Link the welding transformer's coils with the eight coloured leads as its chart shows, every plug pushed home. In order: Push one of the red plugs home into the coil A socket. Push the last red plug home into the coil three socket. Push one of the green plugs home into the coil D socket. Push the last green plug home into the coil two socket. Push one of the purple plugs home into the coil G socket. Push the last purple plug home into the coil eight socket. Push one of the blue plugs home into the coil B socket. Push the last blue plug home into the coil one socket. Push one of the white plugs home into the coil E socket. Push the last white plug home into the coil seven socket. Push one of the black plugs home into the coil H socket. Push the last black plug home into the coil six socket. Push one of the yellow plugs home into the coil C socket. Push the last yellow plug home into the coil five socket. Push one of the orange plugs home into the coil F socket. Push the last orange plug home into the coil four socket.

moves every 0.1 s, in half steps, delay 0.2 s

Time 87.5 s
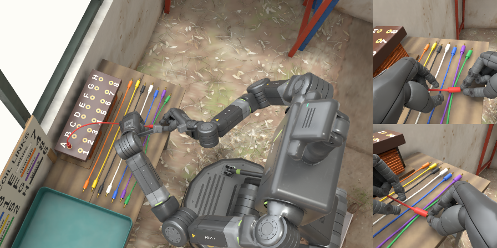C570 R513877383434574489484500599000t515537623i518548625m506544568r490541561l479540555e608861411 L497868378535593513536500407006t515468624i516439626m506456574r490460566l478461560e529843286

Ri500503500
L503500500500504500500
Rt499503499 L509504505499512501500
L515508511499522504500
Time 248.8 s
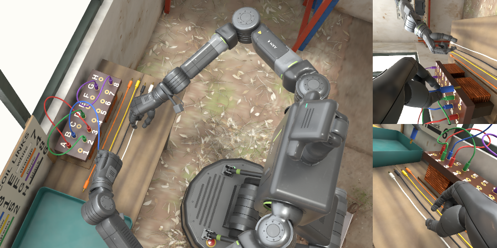C570 R493859374491593465405481474008t515531625i516563625m506544574r490540566l479539559e578801447 L462829340450566556429506430000t514462625i517444626m507456566r490458558l479459553e515811243

R484490470514464499500 L446512530500504508500
R489492474511470499500 L463520515t502490497i501509497
R490492478510474501500 L479524508t502491497i501508497
R495494488504484501500 L493520502l500500501
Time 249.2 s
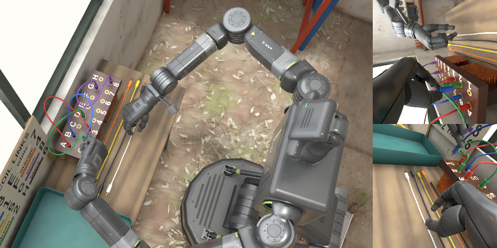C570 R489857368500596473416485447008t515531625i516563625m506544574r490540566l479539559e570798441 L449832348449561560424500435000t514462625i516444626m507456566r490459559l478459553e511811256

hold
R501498499500498500500
hold
L501498501
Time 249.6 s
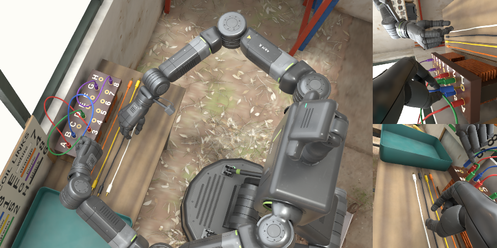C570 R488857367501597475420486441008t515531625i516563625m506544574r490540566l479539559e568799439 L448835349448561560424500435000t514461625i516444626m507456566r490459559l478459554e511812257

R503498500
hold
hold
R504498501 L504496501
